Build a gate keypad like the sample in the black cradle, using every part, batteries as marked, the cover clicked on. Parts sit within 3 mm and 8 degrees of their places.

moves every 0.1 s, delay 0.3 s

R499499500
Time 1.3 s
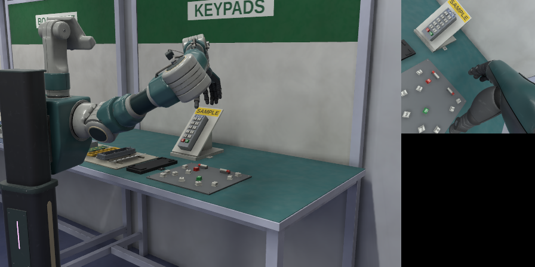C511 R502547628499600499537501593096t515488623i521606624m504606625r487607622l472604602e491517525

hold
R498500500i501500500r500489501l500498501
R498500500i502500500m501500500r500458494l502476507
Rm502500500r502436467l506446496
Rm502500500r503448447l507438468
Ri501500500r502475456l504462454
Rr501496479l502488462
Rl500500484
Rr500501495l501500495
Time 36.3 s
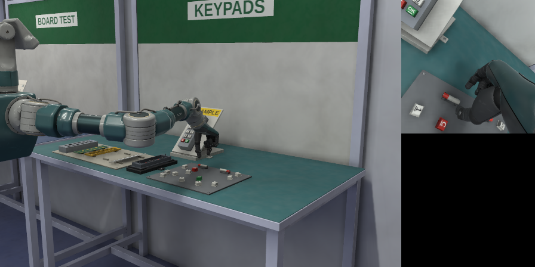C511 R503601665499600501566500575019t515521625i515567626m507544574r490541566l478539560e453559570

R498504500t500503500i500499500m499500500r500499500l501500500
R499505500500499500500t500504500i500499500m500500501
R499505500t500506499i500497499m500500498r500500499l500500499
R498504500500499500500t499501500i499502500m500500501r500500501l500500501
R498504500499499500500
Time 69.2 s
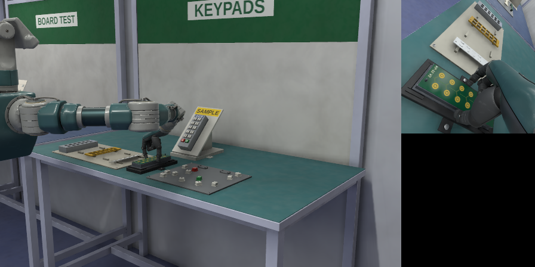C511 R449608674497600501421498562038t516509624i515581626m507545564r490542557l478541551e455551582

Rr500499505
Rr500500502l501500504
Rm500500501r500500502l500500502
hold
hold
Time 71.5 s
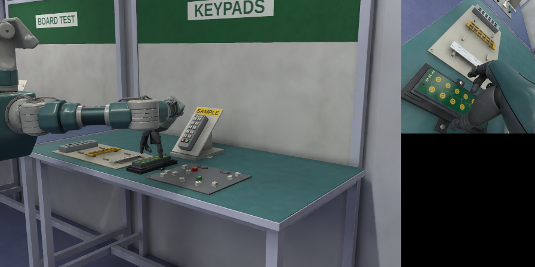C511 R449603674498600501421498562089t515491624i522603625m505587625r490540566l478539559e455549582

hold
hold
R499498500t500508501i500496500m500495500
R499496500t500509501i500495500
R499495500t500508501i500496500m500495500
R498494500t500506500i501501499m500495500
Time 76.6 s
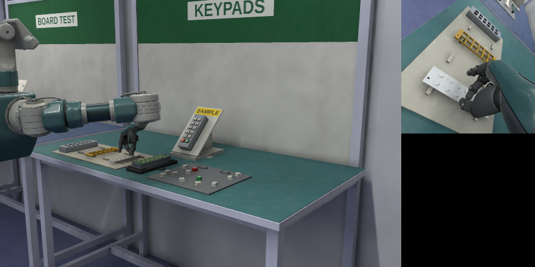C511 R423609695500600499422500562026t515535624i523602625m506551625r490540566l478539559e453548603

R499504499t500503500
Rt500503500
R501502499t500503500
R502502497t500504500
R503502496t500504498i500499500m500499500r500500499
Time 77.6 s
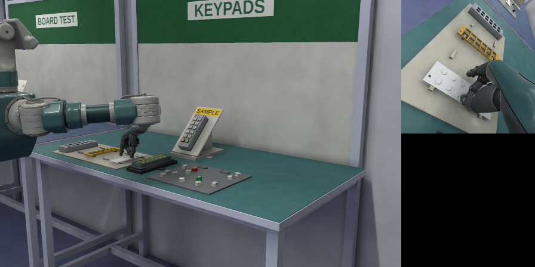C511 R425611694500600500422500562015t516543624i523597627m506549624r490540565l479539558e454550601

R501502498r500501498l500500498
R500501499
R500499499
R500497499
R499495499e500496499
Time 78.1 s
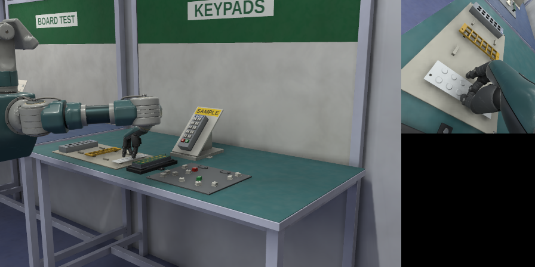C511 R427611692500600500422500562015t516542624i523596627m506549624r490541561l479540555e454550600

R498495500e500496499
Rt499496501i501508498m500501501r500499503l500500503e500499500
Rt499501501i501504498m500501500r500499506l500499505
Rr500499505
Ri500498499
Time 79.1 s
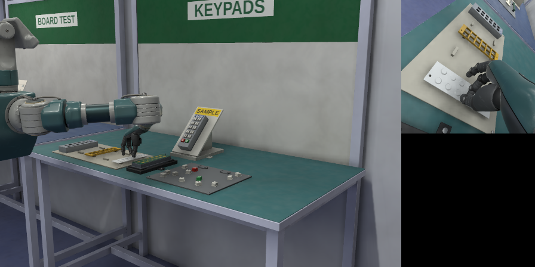C511 R427610692500600499422500563016t516542625i524596626m506551625r490540566l478539559e454549600

Ri500495500
Rt499499500i500495500
Ri500495500
Ri500495500
Ri500495500
Ri500495500
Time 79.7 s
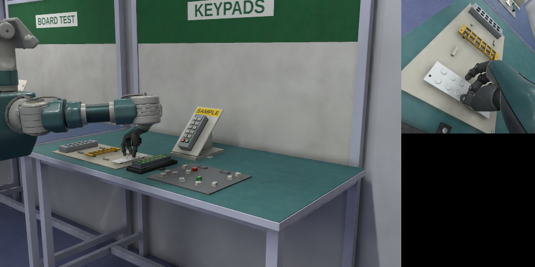C511 R427610692500600499422500563012t516542625i524587625m506551625r490540566l478539559e454549600

Rt499488499i500481500m500514500
R499498500t499482499i500488500m500520500
R499497500t500478499i500498499m500523500
R499497500t500479500i500512500m500520500
R498497500
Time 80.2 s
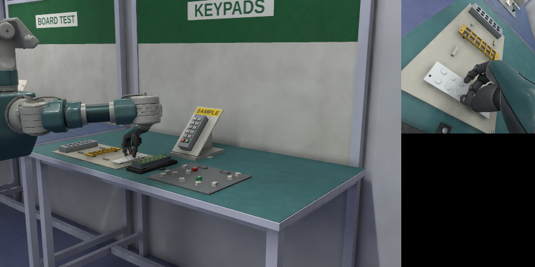C511 R427610692500600499422500563014t515536625i524573626m506557625r490540566l478539559e454549600

R498496500
R499495499
R499494499
R498495501
R496497503
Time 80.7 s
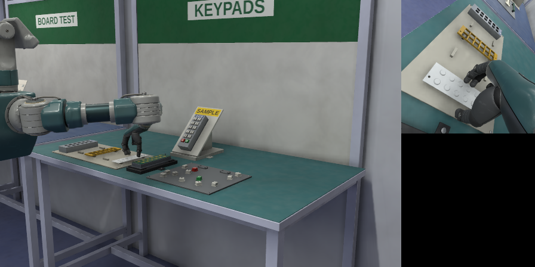C511 R427608692500600499422500562054t515512624i524582626m506582625r490540566l478539559e454548599

R494498504501501501500
R494499504
R494500503
R495501503500500501500
R495502502
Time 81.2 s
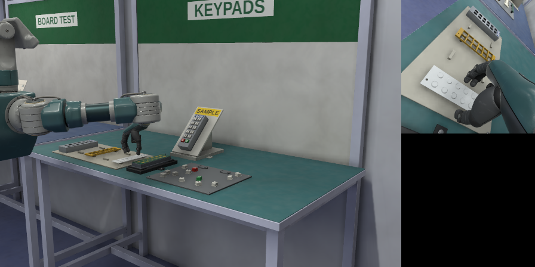C511 R426606693499600500423499563055t515512624i524582626m506582625r490540566l478539559e454548600

R497503501
R498503500501500500500
R498502500
R498501500
hold
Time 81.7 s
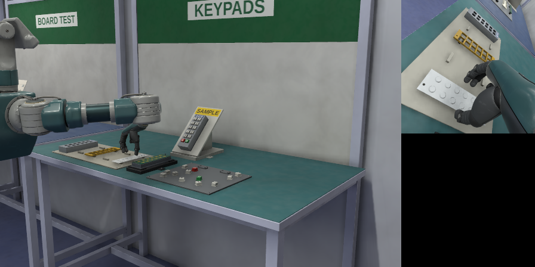C511 R424607695498600500423498563055t515512624i524582626m506582625r490540566l478539559e454549601

R499500500
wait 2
R499505500e499499503
R498510500
R498511500
R499509500
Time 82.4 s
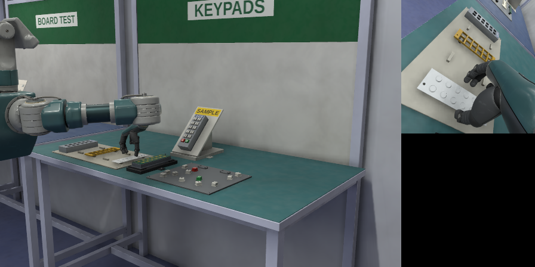C511 R424608695497600501423497563055t515512624i524582626m506582625r490540566l478539559e454549601

R499508500
R499506500
hold
hold
Rt500504500i500497500m500497500
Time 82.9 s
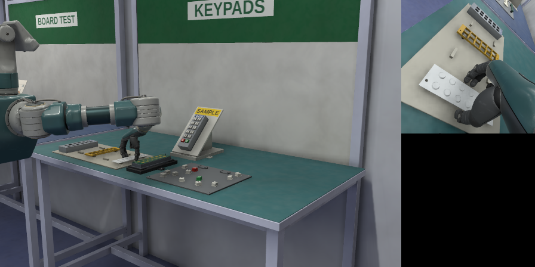C511 R424613695497600501423497563055t515512624i524582626m506582625r490540566l478539559e454551602

Rt500506500i500495500m500495500
hold
Ri500495500m500495500
Rt500505500i500494500m500495500
Rt499500500i500494500m500495500
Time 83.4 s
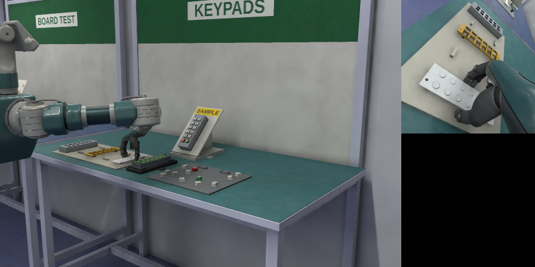C511 R424613695498600501423498563050t515513624i524578626m506578625r490540566l478539559e454551602

Rt500504500i500498500m500499500
Rt500509499i499498499m500499499r500500497l501501498
Rt500511499m500499499
Rt500512499i500496499m500497499r500500497l501501497
Rm500496499r500500497
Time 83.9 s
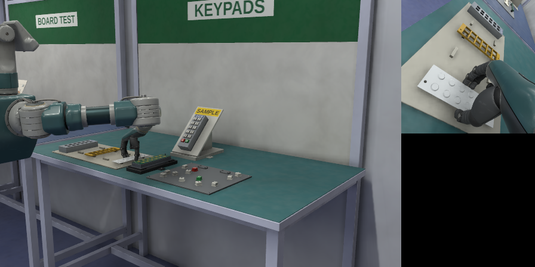C511 R424613695498600501423498563047t515512625i524575626m506575625r490540566l479539559e454551602

Ri500495499r500500497l500500498
Rr500500497l500500498
R498500500r500500497l500500498
R498493500
R499483499r500501497l500501498
R506472492
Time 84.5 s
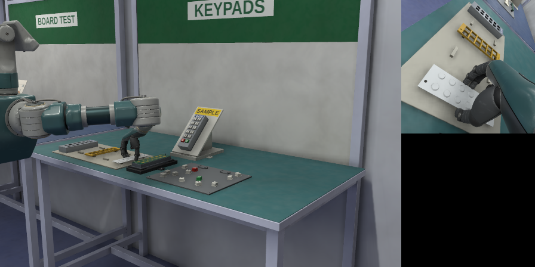C511 R424613695498600501423498563046t515514624i524575625m506575625r490540560l479540555e454551602

R516468484
R531475472t501510499r500501499l500501498e502492472
R541487464e502499467
R542497463e501504469
R536503468r499501499e500505476
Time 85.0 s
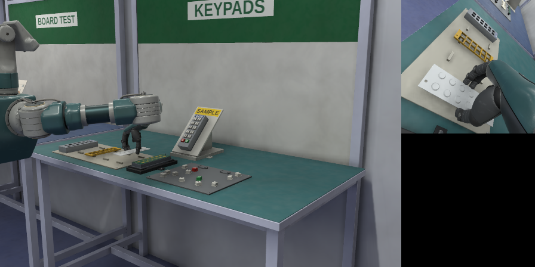C511 R429602690498600501423497563046t515514624i524575625m506575625r490541557l478541552e454547594

R525508478499500499500
R513511487
R505508495
hold
R498499500
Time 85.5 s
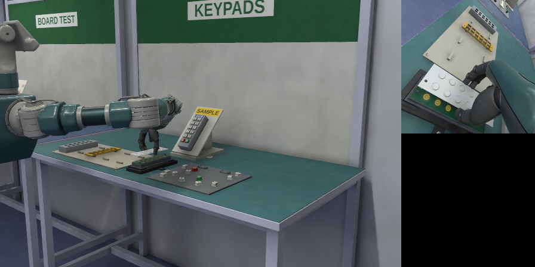C511 R448603674498600501423497563046t515514624i524575625m506575625r490542556l478542551e455549582

hold
hold
R499502499501500499500
R498504499501500498500
R498505499501500498500
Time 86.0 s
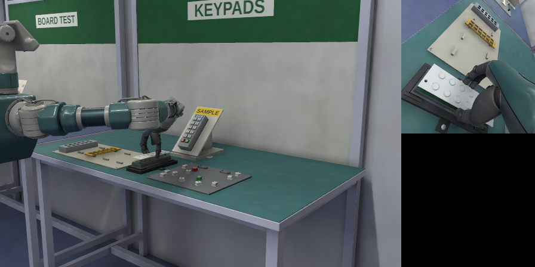C511 R449604674498600501423498563046t515514624i524575625m506575625r490542556l478542551e455549582

R499504500
R499503500
R498502500
R498501500
hold
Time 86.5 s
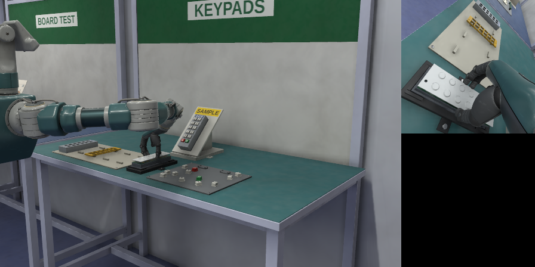C511 R449606674500600502423499563046t515514624i524575625m506575625r490542556l478542551e455550581

hold
R499500500
R499501500
R498502500t502510499r500501500
R498502500
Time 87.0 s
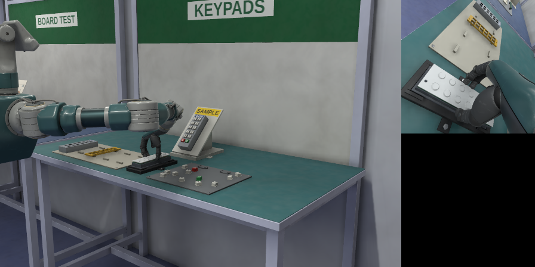C511 R449607674500600502423499563046t515514624i524575625m506575625r490542556l478542551e455550581

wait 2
Rt501508500i499496500m500497500
Rt500503500i500499500m500499500
Rt500499500i500501500m500501500
Rt500499500i500501500m500501500
Rt500498500i500502500m500502500
Rt500498500i500503500m500503500
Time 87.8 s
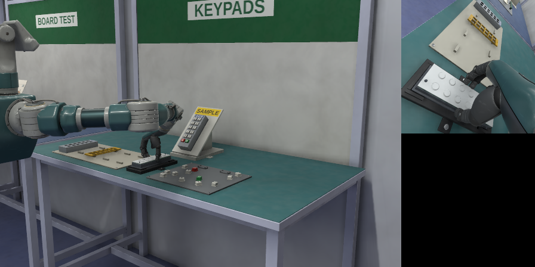C511 R449608674500600502423499563047t516513625i524576625m506576625r490543556l478542551e455551581

Rt500496500i500506500m500505500r500499501l500499501
Rt500497500m500505500r500500503
Rt500499500r500499504l501498505
Rt500501500r500499503l501499504
Rr500497504l501499506
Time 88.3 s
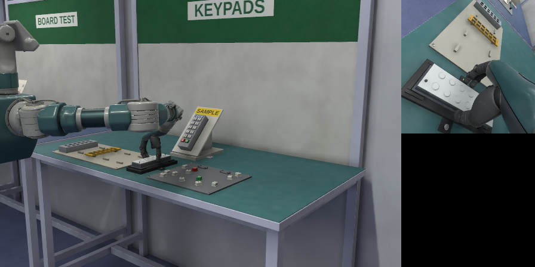C511 R449608674500600502423499563057t515510625i524581625m506581625r490542557l478541551e455551581

Rr500498504
Rl500499504
Rr500500502l500500502
Rr500500502
R499498500t500501500
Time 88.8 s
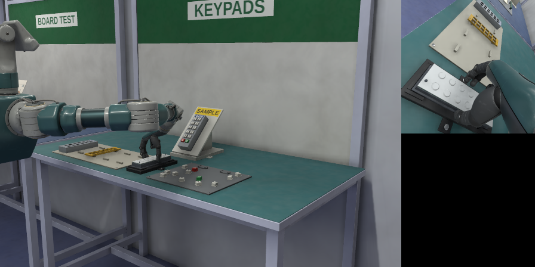C511 R449608674500600502423499563057t515510625i524582625m506583625r490540564l478539559e455551581

R498491501
R494484503
R482484513
R469488524e501493521
R458493534e500491530
R452498539500500500500e499493536
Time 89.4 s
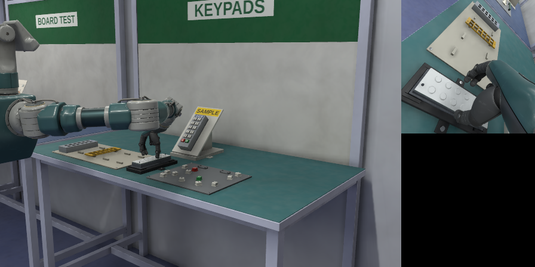C511 R446603676500600502423499563056t515511625i524582625m506583625r490540565l478539560e455549582

R449500540500500501500e497496541
R448499541500500501500e494494544
R448500541500500501500e491495546
R449499541e488495547
R449500540e484496549
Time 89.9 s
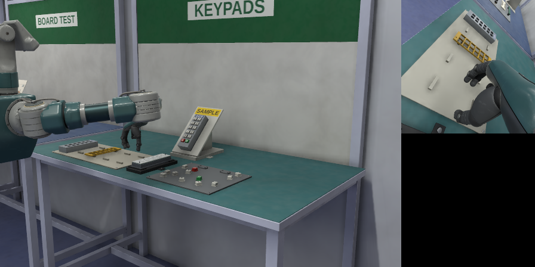C511 R421602696499600501422499563056t515511625i524582625m506583625r490540565l478539560e453545603

R450501539e481497548
R456504534500500501500e481501542
R464508528e482503535
R477512518
R487513509
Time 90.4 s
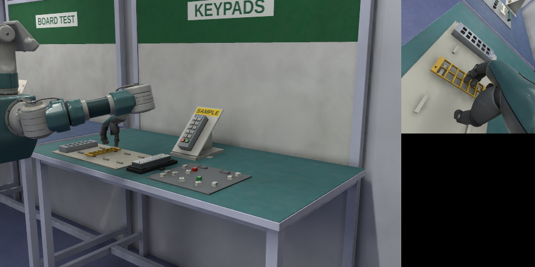C511 R395602717498600500422499563056t515511625i524582625m506583625r490540565l478539560e444542628

R495509503
hold
R499500500
hold
R499501499
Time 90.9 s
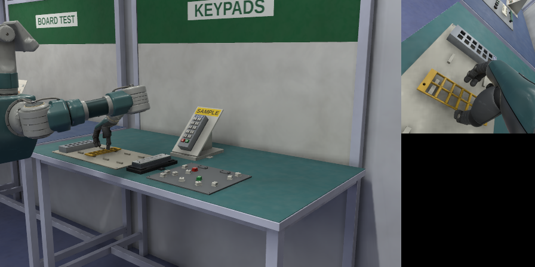C511 R389607722498600500422498563056t515511625i524582625m506583625r490540565l478539560e440545634

R499505500
R498509500500499500500
R498511500e500505502
R499510500
R499508500
R499506499
hold
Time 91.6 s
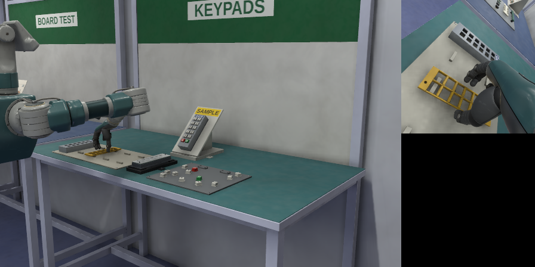C511 R389611722497600500422498562056t515511625i524582625m506583625r490540565l478539560e440546635

hold
R498500500t500502500i500497500m500497500
Rt500504500i500495500m500495500
Rt500504500i500495500m500495500
Rt499504500i500495500m500495500
Rt499504500i500495500m500495500
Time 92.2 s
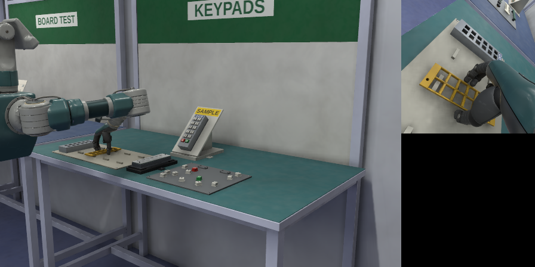C511 R388613722497600500422498562054t516512625i524581625m506581625r490540565l478539560e440547635

Rt499500500i500499500m500499500
Rt501505499i500499499m500499499r500501500
Rt501510499i499497500m500497499r500501498l501500497
Ri499497500r500500497
Ri499495500m500495499r500500497
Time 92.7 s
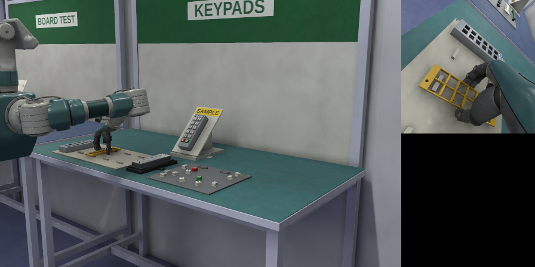C511 R388613722497600500422498562048t515514625i524576626m506577626r490540565l478539560e440547635

Ri500494499r500500497l501500497
Rr500500497
Rt501509499
R499498500r500501497l500500498
R499492500
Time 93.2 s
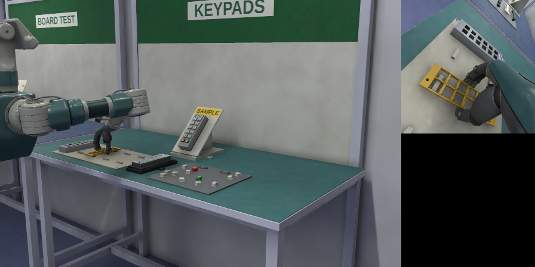C511 R388613722497600500422498562046t515515625i524576625m506577625r490540562l479539556e440547635

R500484499
R505475494r500501498l500501498
R512470488e508485483
R525475478e514489472
R537485469r499501499l500501499e518496463
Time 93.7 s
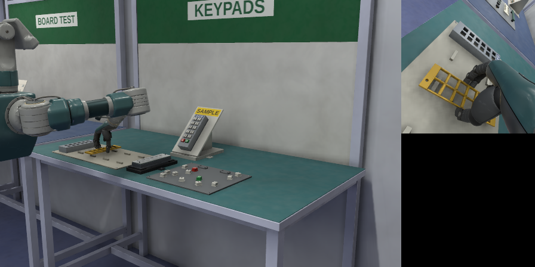C511 R389609722497600500422498562046t515515625i524576625m507576625r490541558l479539553e441545633

R544494464e519502458
R545498462e517506457
R545500462e514507457
R544500462e511506457
R544499462
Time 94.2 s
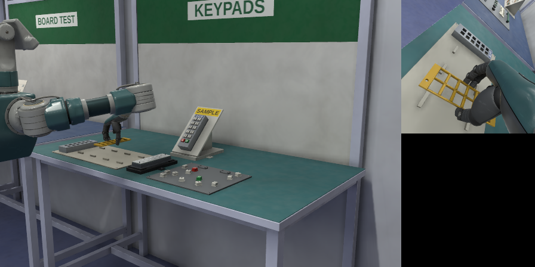C511 R407600708497600501422497563046t515515625i524576625m507576625r490542556l478541551e450542613

R544499462
R544500463
R543501464e501503467
R538502468
R530504474
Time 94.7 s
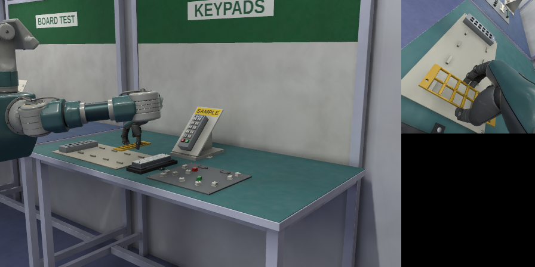C511 R432600687497600501422497562046t515515625i524576625m507576625r489542556l478541551e455547591

R519509484
R509510492
R502507497
R500502499
hold
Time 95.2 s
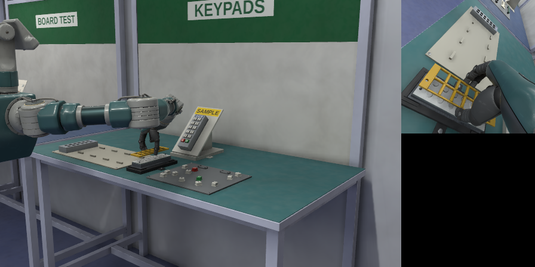C511 R449603674497600501422497562046t515515625i524576625m507576625r489542556l478541551e455549582

hold
R498502500500501499500
R498504500
R498504500
R499503500500500499500
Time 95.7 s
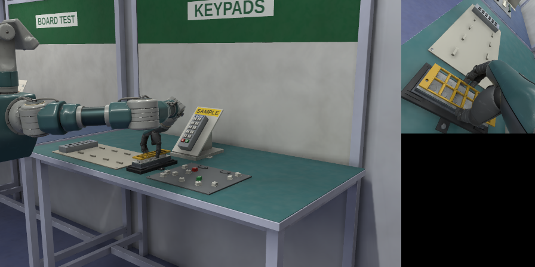C511 R449604674498600501422498563046t515515625i524576625m507576625r489542556l478541551e455549581

R499503500
R498503499
hold
R499500500
hold
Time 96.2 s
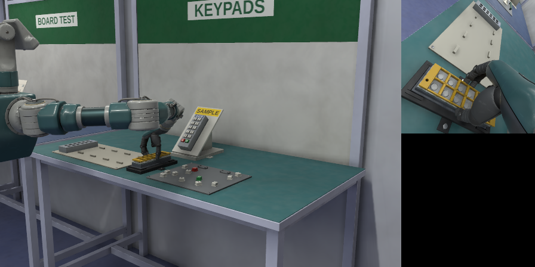C511 R449607674499600501422499563046t515515625i524576625m507576625r489542556l478541551e455550581

hold
hold
R498501500
hold
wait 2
Rt500505500i500498500m500498500
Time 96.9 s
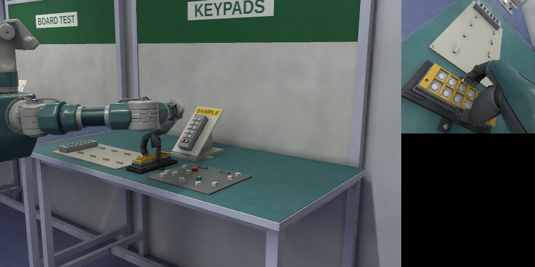C511 R449607674499600501422498563046t516515625i524576625m507576625r489542556l478541551e455550581

Rt500501500i500500501m500499500
Rt500499500i500501500m500501500
Rt500498500i500502500m500502500
Rt500498500m500503500
Rt500497500i500503500m500503500
Ri500505500m500504500r500500502l500500502
Rr500498506l500499503
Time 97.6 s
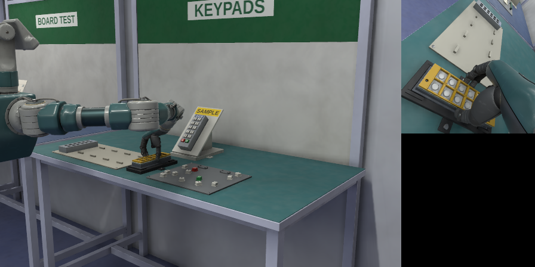C511 R449607674499600501422498563050t515513625i524578626m507578625r489542556l478541551e455550581

Rl501498506
Rr500499503
Rr500500502l500500503
Rr500500502l500500502
hold
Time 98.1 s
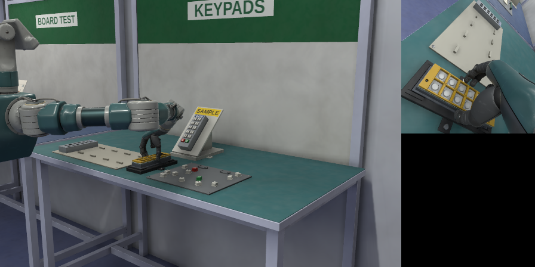C511 R449607674499600501422498563057t515511625i524583626m507582625r490540562l479539556e455550581

Rr500500502
Rr500500502l501500501
R499497500
R499492500
R499490500
R498490499
R498493499
hold
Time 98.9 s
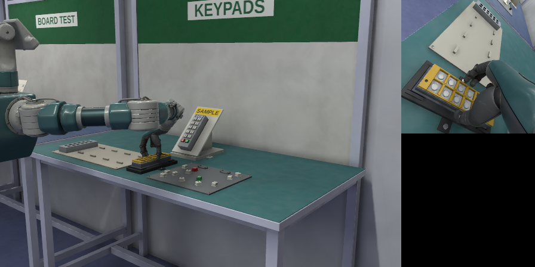C511 R449605674499600501422498563057t515510625i524583626m507582625r490540565l479539559e455550581

R499499500
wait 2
Ri499501500
Rt500495501i498507501m499490497
Rt500487500i495515500m498470480
Rt500481499i494519499m499464461
Rt500483497i494515497m501474458
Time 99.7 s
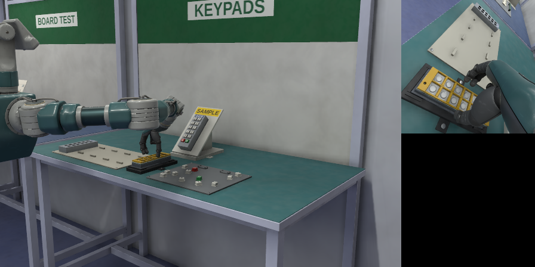C511 R449603673499600501422498563057t515510625i524583626m507582625r490540565l479539559e455549581

Rt500489498i496508498
Rm501497489
Rm500499494
Rm500500496
R499498500t500510501i499495501
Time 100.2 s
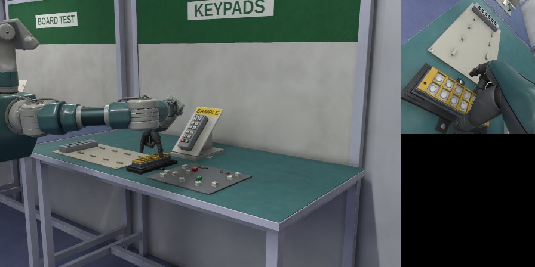C511 R449603673499600501422498563071t515488623i516605624m506544579r490540565l479539559e455549581

R499494500t500512501i499490501
R500490500500502500500t500512501i500489501
R501488499500504500500t500511500i500488500e499492496
R506488497500508500500t500513500i500487500e499492494
R513490496500514500500t500513500i500487500
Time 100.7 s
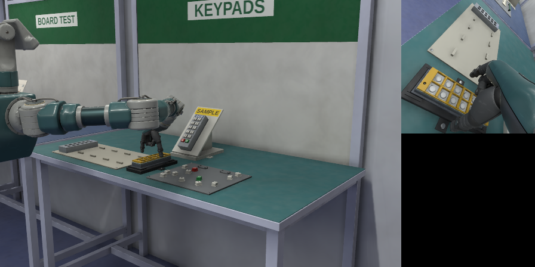C511 R449602674499600501423498563058t515498624i515598625m506543575r490540565l479539559e455548581

R518494494500518500500t500512500i500487500
R520496494500520500500t500511500i500488500
R519497494500520499500t500509500i500488500
R517498495500520499500t500508500i500493500
R516499495500520499500t500507500i500496500
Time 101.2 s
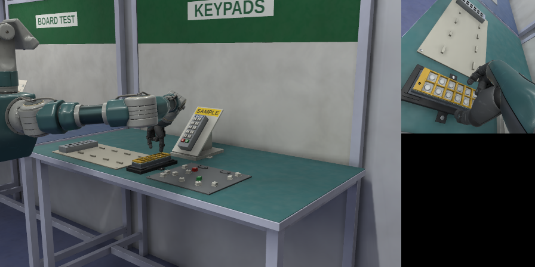C511 R456597672498600501439498579031t515515624i515578625m506544575r490540566l479539559e454546574

R516499495500520500500t500503500i500497500
R516499494500521500500t500499500i500499500
R515499495500521500500t500504499i500494499m500500499r500500499e497496490
R515499495500520499500t500502500i500498500m500500499r500500501
R515500495500520499500t500504499i500497499r501500500
